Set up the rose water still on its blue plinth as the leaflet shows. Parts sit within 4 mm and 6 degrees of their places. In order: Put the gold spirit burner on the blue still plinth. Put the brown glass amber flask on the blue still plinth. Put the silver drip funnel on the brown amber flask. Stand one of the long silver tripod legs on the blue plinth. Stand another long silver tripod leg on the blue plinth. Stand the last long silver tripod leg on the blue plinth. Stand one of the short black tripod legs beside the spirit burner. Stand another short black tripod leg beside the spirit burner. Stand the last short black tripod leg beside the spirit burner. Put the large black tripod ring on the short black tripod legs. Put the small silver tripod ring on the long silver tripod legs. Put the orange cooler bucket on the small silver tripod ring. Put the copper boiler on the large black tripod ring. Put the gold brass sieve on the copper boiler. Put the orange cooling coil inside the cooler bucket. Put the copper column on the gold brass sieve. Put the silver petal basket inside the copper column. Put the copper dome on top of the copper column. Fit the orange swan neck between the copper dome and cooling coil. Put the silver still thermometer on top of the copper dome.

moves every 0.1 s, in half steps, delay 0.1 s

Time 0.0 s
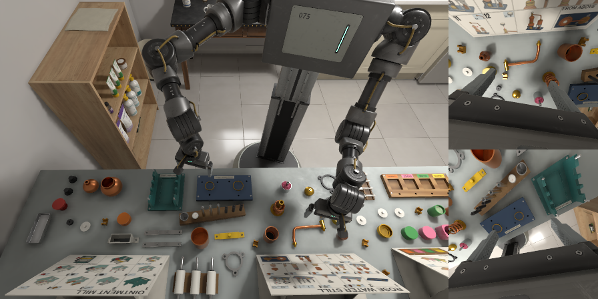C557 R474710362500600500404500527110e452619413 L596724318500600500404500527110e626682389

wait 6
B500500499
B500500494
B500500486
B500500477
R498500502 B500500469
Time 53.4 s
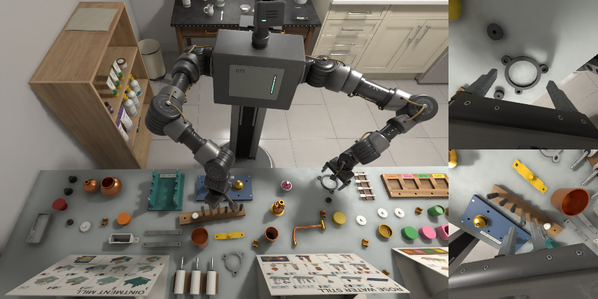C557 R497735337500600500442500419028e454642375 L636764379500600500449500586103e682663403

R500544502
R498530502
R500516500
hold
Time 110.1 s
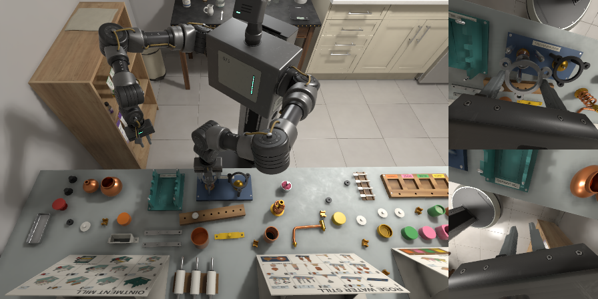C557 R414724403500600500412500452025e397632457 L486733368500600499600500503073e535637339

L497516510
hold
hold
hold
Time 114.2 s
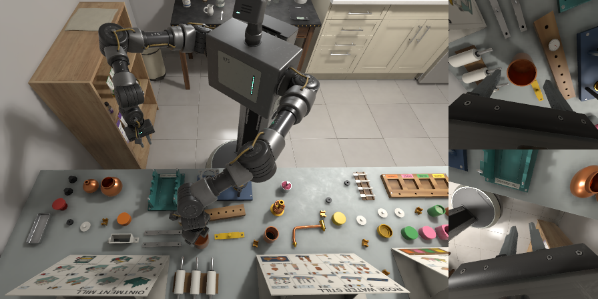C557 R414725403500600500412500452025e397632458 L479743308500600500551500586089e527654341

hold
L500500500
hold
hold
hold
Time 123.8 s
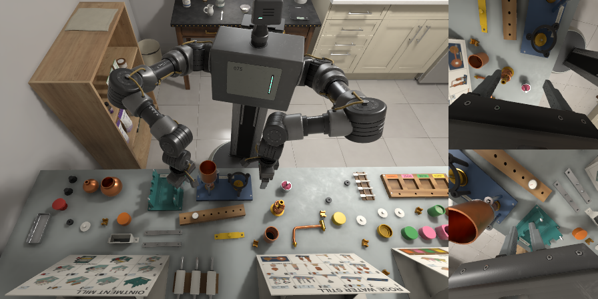C557 R463724354500600500444500417025e424632392 L541715359500600500502500600087e600624359

B500500520
R496500501 L496500501
R496500503
R496500501
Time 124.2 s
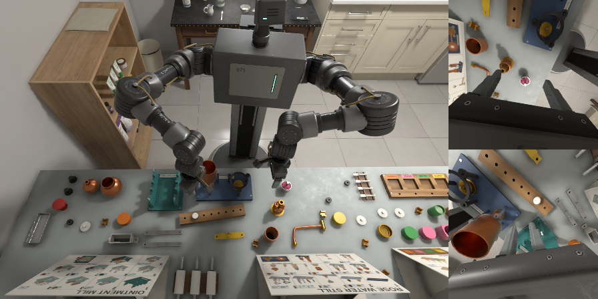C557 R474724348500600500452500412025e430632384 L552715360500600500493500600087e608624364

hold
hold
R479502505500500500503 L525506495500496502500
R452506510498500498508 L548510488498490502497
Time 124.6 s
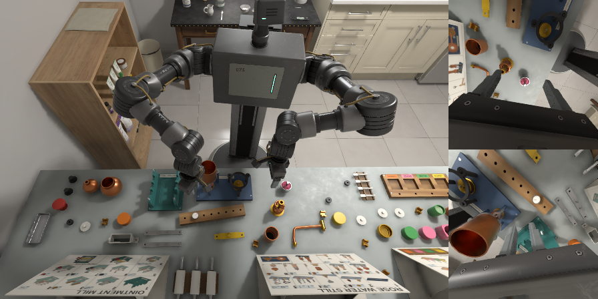C557 R473724348500600500452500412025e430632385 L551715360500600500493500600087e608624363

R421510516497502496500 L575518479498484504500
R402512522497502494506 L594522474498482504500
R392514525497500494500e409512565 L606524473498480504500
R392514523497500494505e415512568 L606524471497480506500e605520529
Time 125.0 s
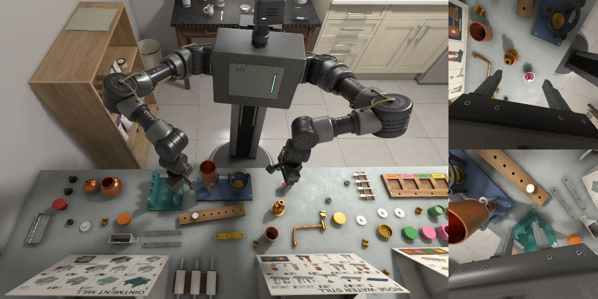C557 R458726351503600499451500413039e417634392 L565719356498600499483501599084e623628365

R392512523495502493500e423514571 L606524471497480506500
R392512525495502493506e428514574 L606524471495478505500
R390514524497502494500 L606524471496478503500
R390514522497500494505 L606524471498478504497
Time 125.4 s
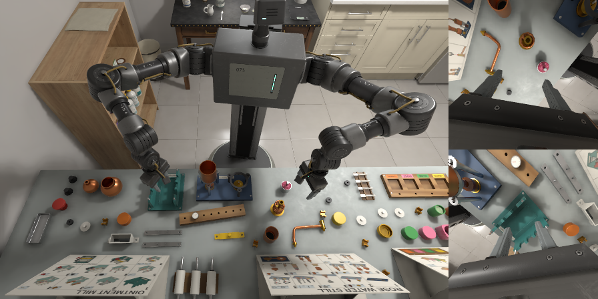C557 R436729356508600495450500413050e400637407 L587724350494600496469502595084e644633372

R390514522497500494500 L609524469498478504500
R390514522497502494505e454536565 L608526471495478505500
R392514525497502496500e462532558 L606524471495480505500
R390514524497502496505e469520555 L609524469496480503500
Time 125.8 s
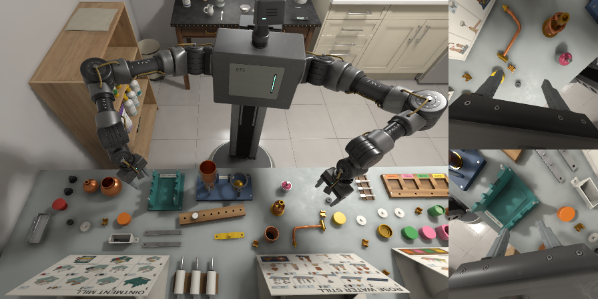C557 R413732360513599493450501413060e389643421 L609729344492599493454503589081e662639382

R392514523495502495500e478512544 L607524469498480504500
R392514523495502495507e484516534 L606524471498480504500
R390516522495500493500e487520527 L608524471496478503497
R395520521495500493504e495526509 L606524471495478505500
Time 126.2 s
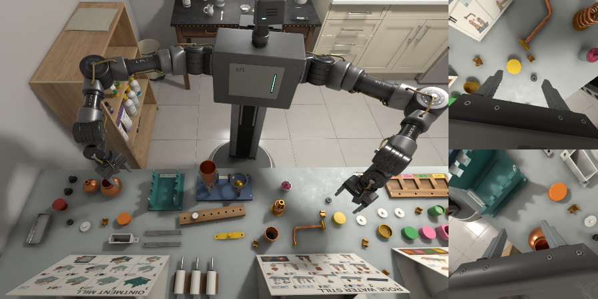C557 R393735365516598490449500414071e384647431 L629733338490599490443503582081e672645391

R403526520497502494500e499530496 L607524469495478505500
R417530516497502496500e506532487 L607526469496478503500
R444532509e506526485 L605530469496478503500
R471530502e506520487 L605534467495476505500
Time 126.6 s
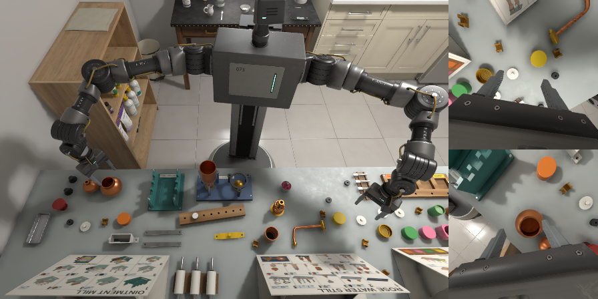C557 R370740369522597487449500414076e383652430 L654739331488598485430502571078e677649397

R492518499e503510492 L601540466495474507500e499538496
R500506500500500500500e498506498 L595548466495474505497
R500500500 L579558468498478504500
L556562469498488502500
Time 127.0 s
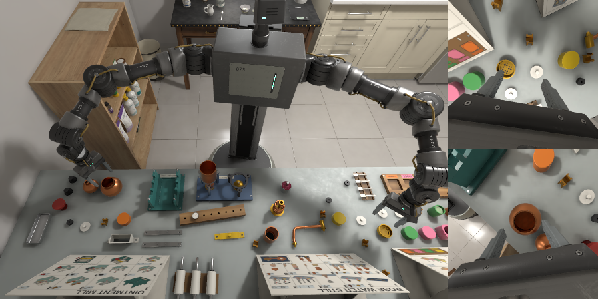C557 R367744370522597487449500414076e384655429 L675748325486597480418500558078e677656396

L529554477498494500500
L508540487498496500500
L499522494
hold
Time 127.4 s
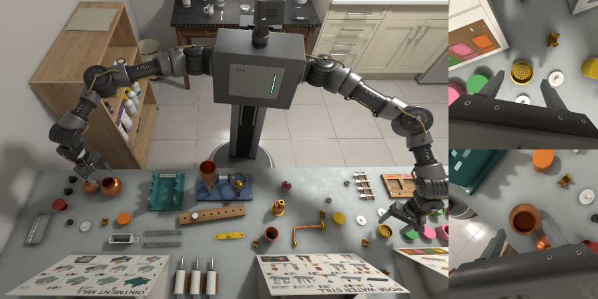C557 R367744369522597487449500414076e384655428 L683758320487597479415500553075e672664390

hold
hold
hold
R502516496
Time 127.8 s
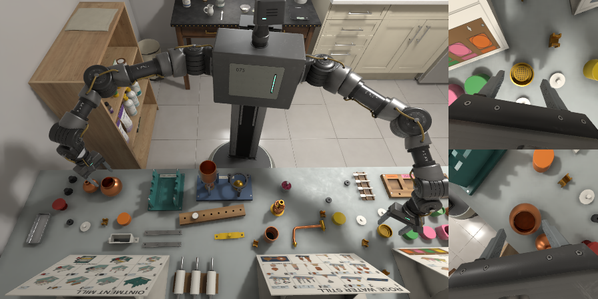C557 R367744370522597487449500414076e384655428 L683759320487597478415500552075e671665389

R505530493
R505538491
R507536493
R507528495
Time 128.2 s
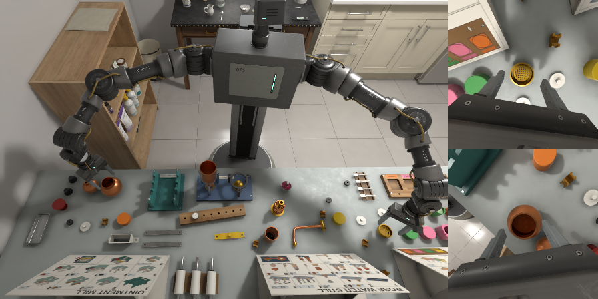C557 R367749368522597487449500414076e385658426 L683759320487597478415500552075e671665389

R504520499
R502510498
hold
R500500500
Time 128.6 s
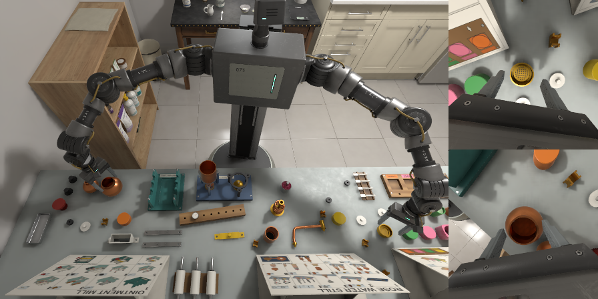C557 R368754368522597487449500414076e386661425 L683759320487597478415500552075e671665389

R500500502500500500460
R500500502500500500460 L500500500
R500500500500500500460
R500500500500500500460
R500500500500500500490
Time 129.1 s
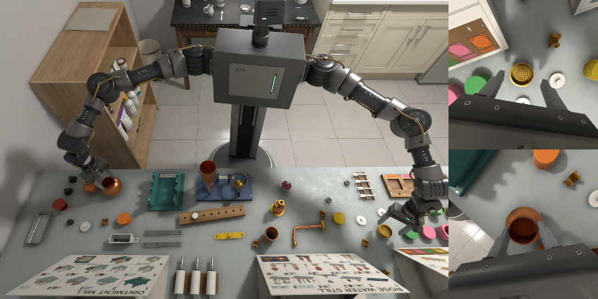C557 R368754368522597487449500414057e386661425 L683759320487597478415500552075e671665389

R500500500500500500490
R500500500500500500490
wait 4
R502476500
R508448501
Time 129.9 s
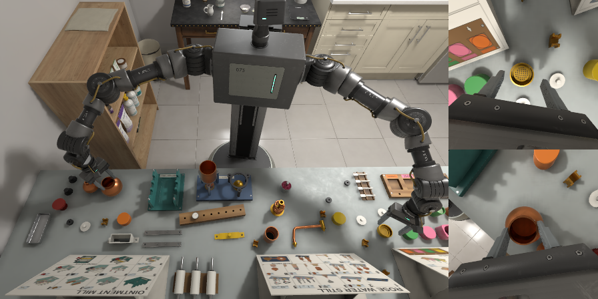C557 R368754368522597487449500414057e386661425 L683759320487597478415500552075e671665389

R526420499
R548408502
R570408501
R582416502
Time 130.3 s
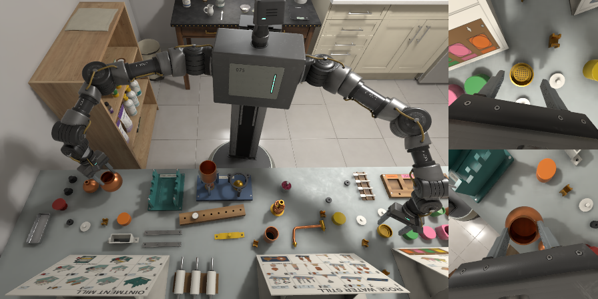C557 R375738368522597487448500414057e383654431 L683759320487597478415500552075e671665389

R593426502500498498500e492468529
R596432502
R600436503
R602440503e504468502
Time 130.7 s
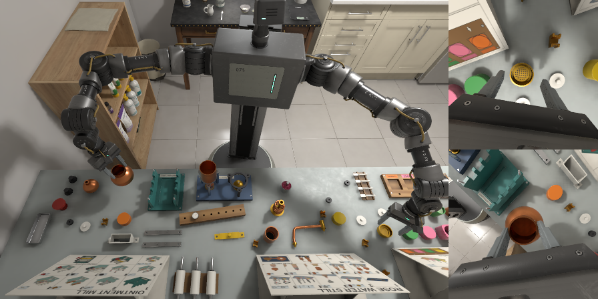C557 R394723368522597487449500414057e381647437 L683759320487597478415500552075e671665389

R604444503e507464495
R607444501e512460485
R607446501500498498500e515458480
R609448502e520458472
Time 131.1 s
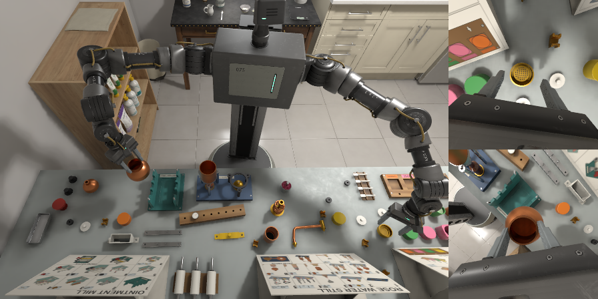C557 R415711369522597487449500414057e382641437 L683759320487597478415500552075e671665389

R608452504e522462467
R608456504e527464459
R613458502e532462454
R615462502e539460448
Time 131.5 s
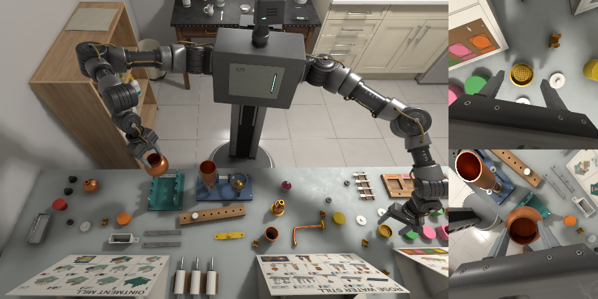C557 R437702369522597487450500414057e387633431 L683759320487597478415500552075e671665389

R615468502500498500500
R617470503
R617476503
R617478503e565462436
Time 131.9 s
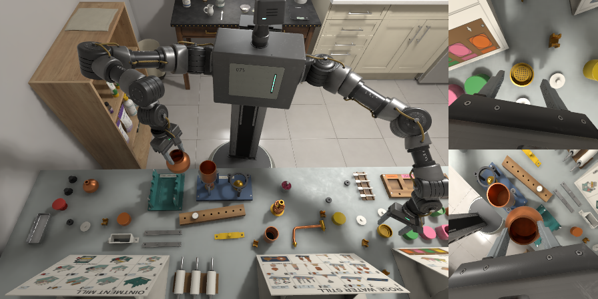C557 R460696370521597487450499413057e396624419 L683759320487597478415500552075e671665389

R614484504e572462437
R616486505e579466435
R616494505e585474436
R617500503500498498500e589488433
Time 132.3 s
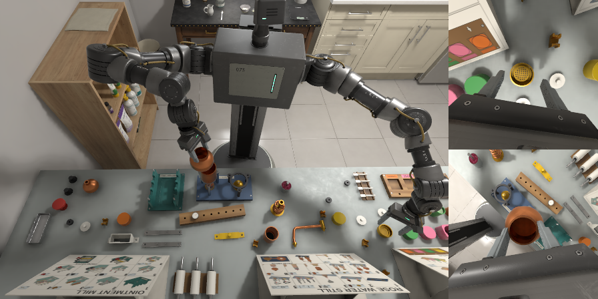C557 R484693370522597487450499413057e411617405 L683759320487597478415500552075e671665389

R613514502
R609530502
R598554502
R586572503
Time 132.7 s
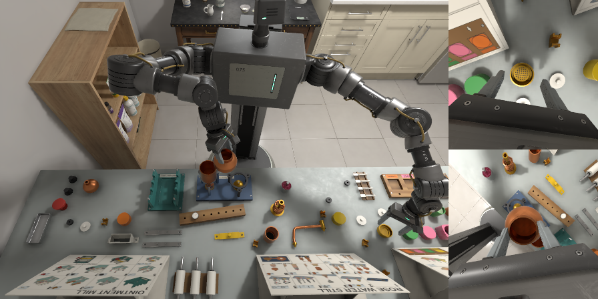C557 R507697371522597487451500413057e430616391 L683759320487597478415500552075e671665389

R564588502
R544600504e552566456
R524602501e539574465
R510592501500498500500e519568474
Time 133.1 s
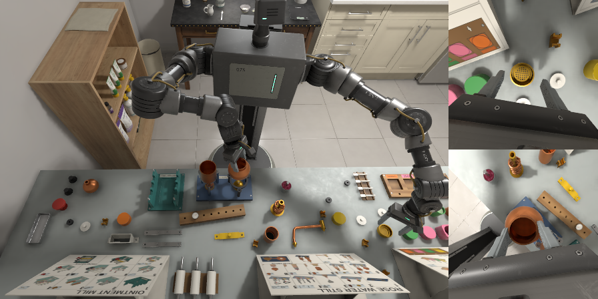C557 R520716371522597487451500413057e446627380 L683760320487597478415500552075e671665389

R502570500
R498548500
R498522500
hold
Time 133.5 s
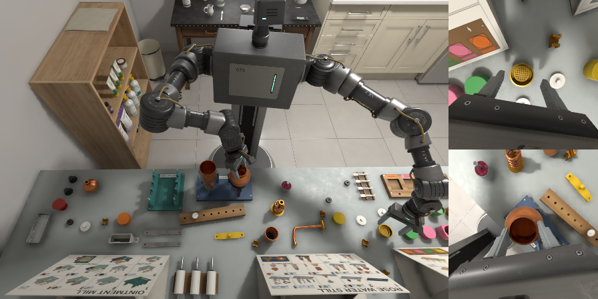C557 R521729371522597488452500412057e449639376 L683759320487597478415500552075e671665389

hold
hold
hold
R500506502 L502514500
R500512504498500498500 L502528498
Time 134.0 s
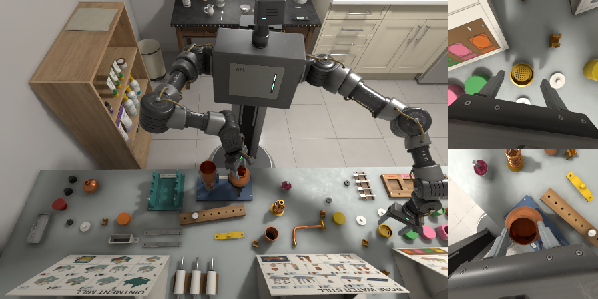C557 R521730371522597488452500412057e449640376 L683760320487597478415500552075e671665389

R500516502 L500536496
R498514500 L497534494
R500512500 L497528496
R500510502 L499520496
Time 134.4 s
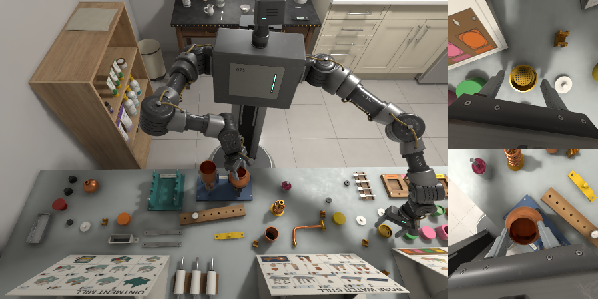C557 R521733371523596487452500412057e448643375 L683767319486597478415500552075e668670387

R500506502 L498510498
hold
hold
L500500502500500500460
L500500500500500500460
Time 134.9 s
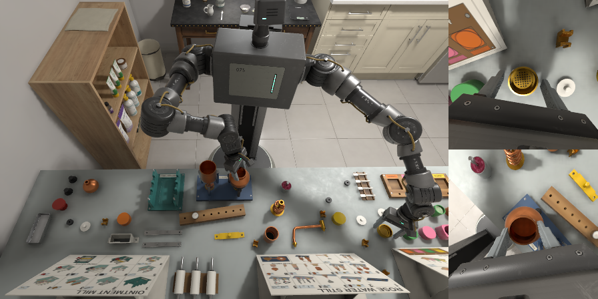C557 R521734372523596487452500412057e449644375 L682769318487597478415500552075e667672386

L500500500500500500460
hold
L500498500500500500460
L500498500500500500490
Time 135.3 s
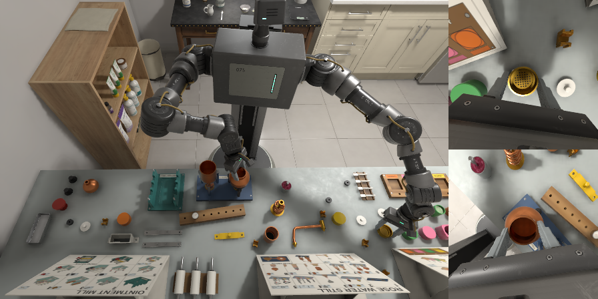C557 R521734372523596487452500412057e449644375 L683769318486597478415500552057e667672386

L500498500500500500490
L500500502500500500490
hold
hold
L500498500
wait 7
R500500500500500500516
hold
hold
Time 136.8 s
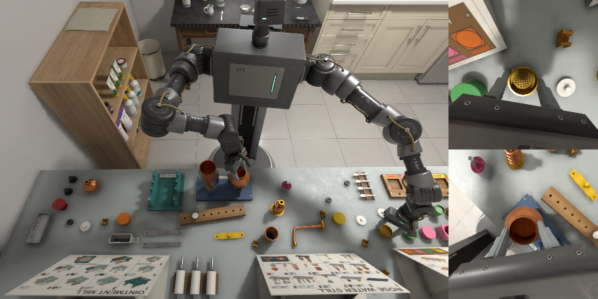C557 R521734372523596487452500412062e449644375 L683769318486597478415500552057e667672386

hold
R500488502 L500484502
R500464502 L500462502500502500500
R482438500 L489432505500504500500
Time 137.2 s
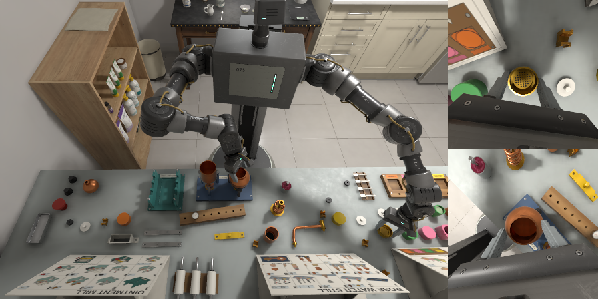C557 R521734372523596487452500412073e449644375 L683768318486597478415500552057e667672386

R452424496e448436530 L473408509500508500500e533428526
R422426492 L454400516500510500500
R403442490 L431408524500512500500
R391458488 L414426527500514500500
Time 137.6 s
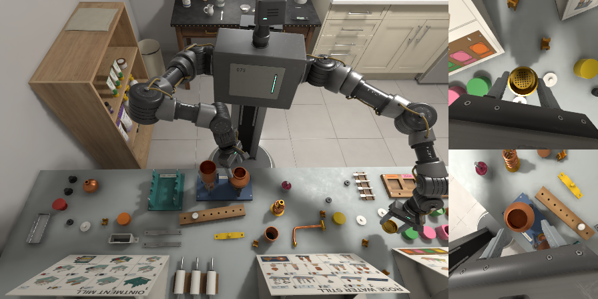C557 R513720371523596487452499412073e439632381 L678752320486597478417500556057e674659392

R389464488 L403444532502518500500
R393464489e409484567 L395458535502518500500
R401466490e421482567 L389468536502516502500
R418472492 L389476536500514502500
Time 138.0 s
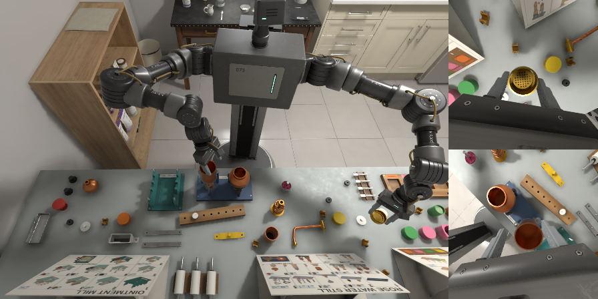C557 R490711368524596487452500412073e417629394 L659739326484597480424501565057e678652398

R444480495 L389482536500514502500e491486491
R468490496 L389486536502514500500
R486496496 L389486536502514500500
L389486536502514502500
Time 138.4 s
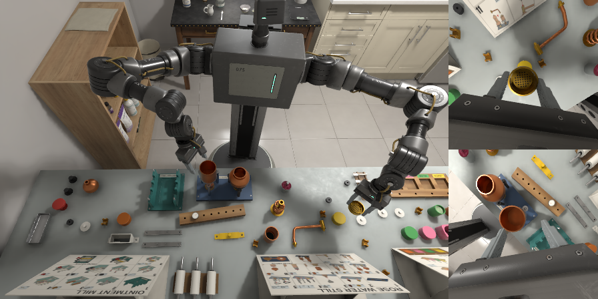C557 R477707367524596487452500412073e407627403 L636734334482597482431501572057e677649397

L386486538500514502500
L388486538500514500500e461484457
L389484536500514500500e454480452
L387484536502514502500e448480449
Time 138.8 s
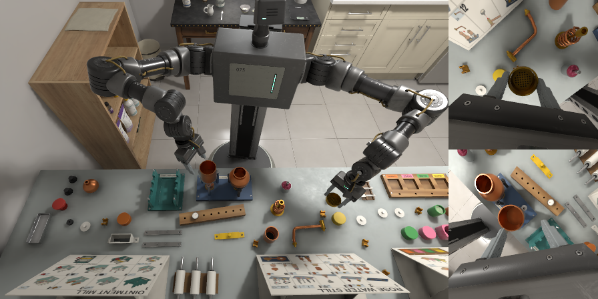C557 R477707367523596487452500412073e407627403 L613732342480597483438501578057e671647390

L389484536502512502500
L388484538502512500500
L390484539500514500500
L389486536500514500500e416478445
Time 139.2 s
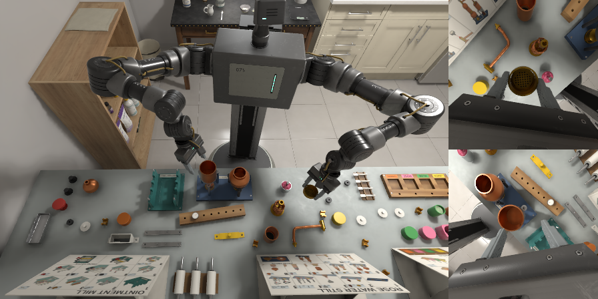C557 R477707367523596487452500412073e407627403 L589728349479597486445500584057e659643379

L389484536500514502500e408480448
L389484536500514500500e401478451
L388486538500514500500e397480457
L388486538500514500500e388480464
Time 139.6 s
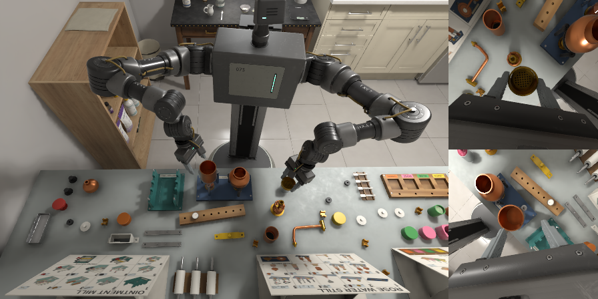C557 R477707367523596487452500412073e407627403 L569726356477597488453500588057e640639367

L388484538500514502500e387482472
L391486537502514502500
L389490536502516500500
L395496535500516500500
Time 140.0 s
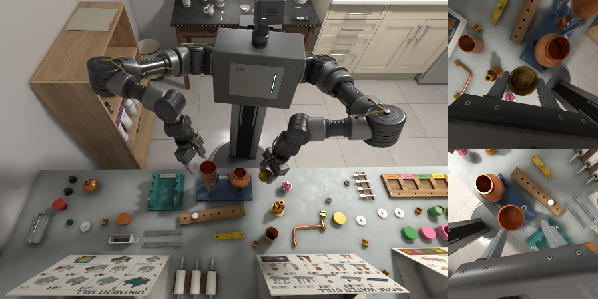C557 R477707367523596487452500412073e407627403 L543723364476597490463500593057e616635361

L403502534500514502500
L422510528500508502500
L449518518500504500500e441510501
L477518507e472504500
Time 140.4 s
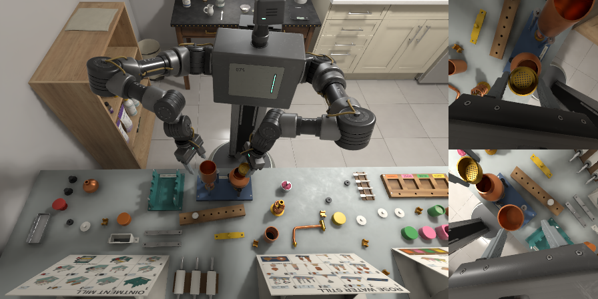C557 R477707367523596487452500412073e407627403 L523723371475597493472500596057e596636359

Le494502499
L500500500
hold
hold
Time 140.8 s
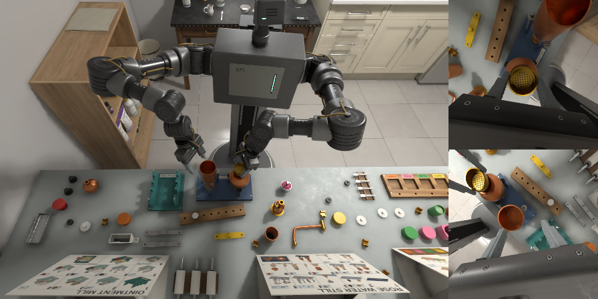C557 R477707367523596487452500412073e407627403 L520725372475597493472500596057e592637360

L500500500
hold
hold
hold
hold
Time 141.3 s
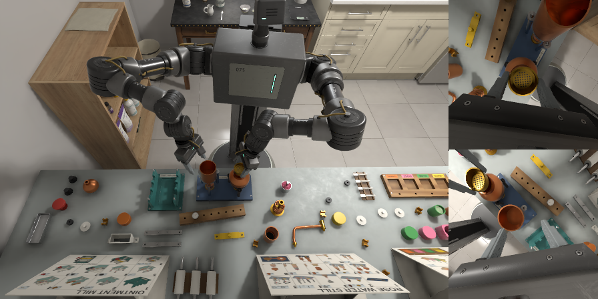C557 R477707367523596487452500412073e407627403 L520725372475597493472500596057e592637360

L500508500
L500516500
L500518500
L500516500
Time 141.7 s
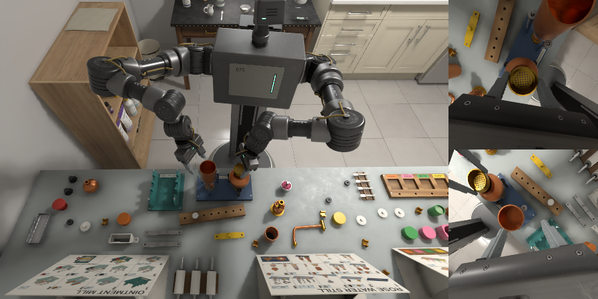C557 R477707367523596487452500412073e407627403 L520727372476597493472500596057e592639359

L500514500
L500512500
L500508500
hold
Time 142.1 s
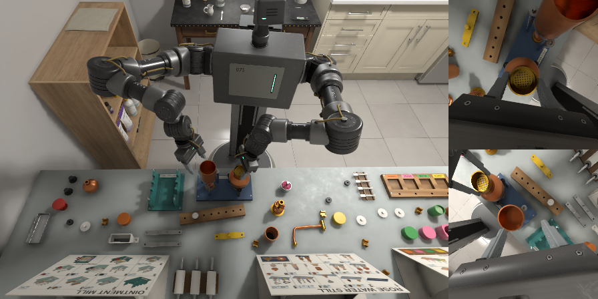C557 R477707367523596487452500412073e407627403 L520730372476597493472500596057e591641359

hold
hold
L500500500498500500500
L500500500498500500516
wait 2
